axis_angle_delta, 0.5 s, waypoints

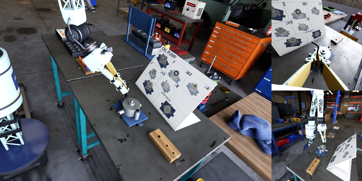R 596 -533 113, 48 -53 -70, -75 -66 -1, 5. Base. Camera 197 -1081 631, 53 60 -61, 81 -56 16

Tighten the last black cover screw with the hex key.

position: 0.3 0.2 -0.2; rotation: 0.05 0.05 -1.00 13.6; gripper: 0.0
base: 0.0 0.0 0.0
